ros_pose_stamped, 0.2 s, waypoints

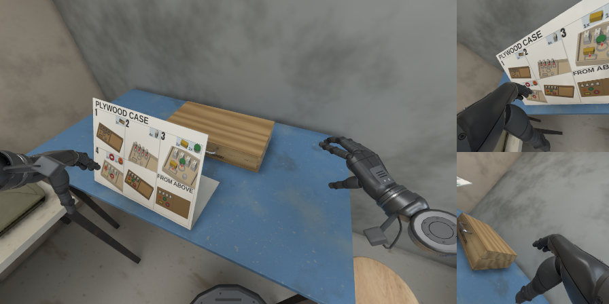R 421 -269 188, 70 25 -67, 63 23 74, 96, tips 15 -12 123, 21 104 125, 4 106 126, -13 107 122, -28 105 102. L 354 348 190, 0 0 -100, -100 -8 0, 96, tips 15 12 123, 21 -106 124, 4 -106 126, -13 -107 122, -28 -104 103. Base. Head 0 42. Camera 111 0 561, 69 0 -72, 0 -100 0
right_pose: {position: {x: 0.4210, y: -0.2691, z: 0.1883}, orientation: {x: 0.525, y: 0.748, z: 0.333, w: 0.234}}
right_gripper: {position: 0.0960}
right_thumb: {thumb_x: 0.0151, thumb_y: -0.0124, thumb_z: 0.1229}
right_index: {index_x: 0.0214, index_y: 0.1036, index_z: 0.1250}
right_middle: {middle_x: 0.0038, middle_y: 0.1063, middle_z: 0.1255}
right_ring: {ring_x: -0.0129, ring_y: 0.1068, ring_z: 0.1220}
right_little: {little_x: -0.0280, little_y: 0.1045, little_z: 0.1020}
left_pose: {position: {x: 0.3542, y: 0.3477, z: 0.1905}, orientation: {x: -0.735, y: 0.678, z: 0.000, w: 0.000}}
left_gripper: {position: 0.0960}
left_thumb: {thumb_x: 0.0149, thumb_y: 0.0124, thumb_z: 0.1229}
left_index: {index_x: 0.0211, index_y: -0.1058, index_z: 0.1241}
left_middle: {middle_x: 0.0041, middle_y: -0.1063, middle_z: 0.1258}
left_ring: {ring_x: -0.0128, ring_y: -0.1066, ring_z: 0.1219}
left_little: {little_x: -0.0278, little_y: -0.1036, little_z: 0.1027}
base: {forward: 0.0000, left: 0.0000, turn_left: 0.000}
head: {pan: -0.001, tilt: 0.732}

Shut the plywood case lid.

right_pose: {position: {x: 0.4222, y: -0.2680, z: 0.1881}, orientation: {x: 0.524, y: 0.748, z: 0.333, w: 0.234}}
right_thumb: {thumb_x: 0.0151, thumb_y: -0.0125, thumb_z: 0.1228}
right_index: {index_x: 0.0215, index_y: 0.1056, index_z: 0.1248}
right_middle: {middle_x: 0.0039, middle_y: 0.1059, middle_z: 0.1255}
right_ring: {ring_x: -0.0128, ring_y: 0.1067, ring_z: 0.1220}
right_little: {little_x: -0.0282, little_y: 0.1053, little_z: 0.1021}
left_pose: {position: {x: 0.3543, y: 0.3478, z: 0.1904}, orientation: {x: -0.735, y: 0.678, z: 0.000, w: 0.000}}
left_thumb: {thumb_x: 0.0149, thumb_y: 0.0126, thumb_z: 0.1234}
left_index: {index_x: 0.0210, index_y: -0.1060, index_z: 0.1244}
left_middle: {middle_x: 0.0042, middle_y: -0.1066, middle_z: 0.1258}
left_ring: {ring_x: -0.0127, ring_y: -0.1065, ring_z: 0.1220}
left_little: {little_x: -0.0280, little_y: -0.1047, little_z: 0.1023}
